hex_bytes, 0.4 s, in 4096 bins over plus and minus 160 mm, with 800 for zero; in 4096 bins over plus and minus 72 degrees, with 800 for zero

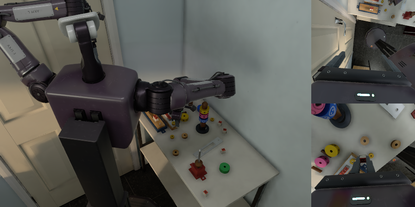R 68 1131 1022, 0 100 0, -25 0 -97, 17. L -327 642 1022, 0 100 0, 56 0 -83, 110. Base. Camera 1227, -4 69 73, 100 5 0

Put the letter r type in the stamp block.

3215C686D80480AAD0FFF7FB7F7801800800800000800800800
